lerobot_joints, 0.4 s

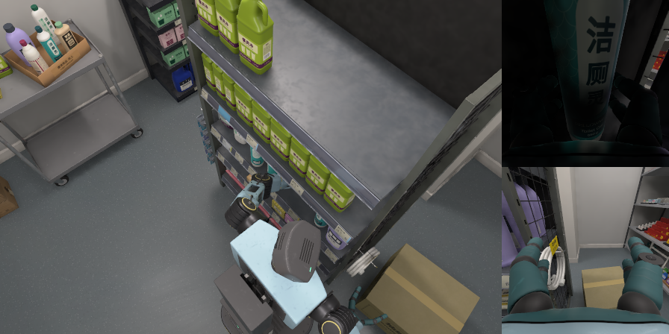R joints -47 67 -38 125 80 75 42, 291 -279 105, 100 1 0, 1 -100 0, 112, tips 19 -67 131, 19 67 130, -19 67 130, -19 -67 131. L joints 41 28 -64 52 48 25 97, 706 168 95, 90 -43 0, -43 -90 0, 55, tips 18 36 131, 19 -35 131, -19 -35 131, -19 37 131. Torso joints 733. Base. Camera -175 -181 1655, 28 39 -88, 77 -63 -3
{"right_j1.pos": -47.2, "right_j2.pos": 67.4, "right_j3.pos": -38.2, "right_j4.pos": 124.9, "right_j5.pos": 79.8, "right_j6.pos": 74.9, "right_j7.pos": 41.8, "right_grip.pos": 100, "right_thumb_x.pos": 18.9, "right_thumb_y.pos": -67.0, "right_thumb_z.pos": 130.5, "right_index_x.pos": 18.6, "right_index_y.pos": 67.1, "right_index_z.pos": 130.3, "right_middle_x.pos": -18.6, "right_middle_y.pos": 67.2, "right_middle_z.pos": 130.3, "right_ring_x.pos": -18.6, "right_ring_y.pos": -66.8, "right_ring_z.pos": 130.7, "left_j1.pos": 41.5, "left_j2.pos": 27.9, "left_j3.pos": -63.7, "left_j4.pos": 52.2, "left_j5.pos": 48.2, "left_j6.pos": 25.0, "left_j7.pos": 96.9, "left_grip.pos": 50, "left_thumb_x.pos": 18.4, "left_thumb_y.pos": 36.4, "left_thumb_z.pos": 130.8, "left_index_x.pos": 18.6, "left_index_y.pos": -35.1, "left_index_z.pos": 131.1, "left_middle_x.pos": -18.6, "left_middle_y.pos": -34.8, "left_middle_z.pos": 131.1, "left_ring_x.pos": -18.6, "left_ring_y.pos": 36.6, "left_ring_z.pos": 131.2, "t1.pos": 733.0, "forward.pos": 0.0, "left.pos": 0.0, "turn_left.pos": 0.0}

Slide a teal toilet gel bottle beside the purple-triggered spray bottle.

{"right_j1.pos": -47.3, "right_j2.pos": 67.5, "right_j3.pos": -38.3, "right_j4.pos": 124.8, "right_j5.pos": 79.6, "right_j6.pos": 75.1, "right_j7.pos": 41.9, "right_grip.pos": 100, "right_thumb_x.pos": 19.0, "right_thumb_y.pos": -67.6, "right_thumb_z.pos": 130.8, "right_index_x.pos": 18.6, "right_index_y.pos": 67.4, "right_index_z.pos": 130.7, "right_middle_x.pos": -18.6, "right_middle_y.pos": 67.2, "right_middle_z.pos": 130.3, "right_ring_x.pos": -18.6, "right_ring_y.pos": -66.7, "right_ring_z.pos": 130.8, "left_j1.pos": 40.8, "left_j2.pos": 29.0, "left_j3.pos": -62.5, "left_j4.pos": 54.8, "left_j5.pos": 48.8, "left_j6.pos": 23.6, "left_j7.pos": 95.7, "left_grip.pos": 36, "left_thumb_x.pos": 18.4, "left_thumb_y.pos": 11.9, "left_thumb_z.pos": 124.3, "left_index_x.pos": 18.6, "left_index_y.pos": -2.7, "left_index_z.pos": 121.3, "left_middle_x.pos": -18.6, "left_middle_y.pos": -2.6, "left_middle_z.pos": 121.3, "left_ring_x.pos": -18.6, "left_ring_y.pos": 0.4, "left_ring_z.pos": 120.1, "t1.pos": 733.1, "forward.pos": 0.0, "left.pos": 0.2, "turn_left.pos": 0.0}
